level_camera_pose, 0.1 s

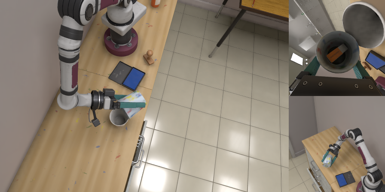R 32 666 248, 93 35 14, -36 72 60, 74. Camera 796, 8 92 38, 100 -9 0
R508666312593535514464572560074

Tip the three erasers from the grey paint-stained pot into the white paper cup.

R507665311596524517471570565067
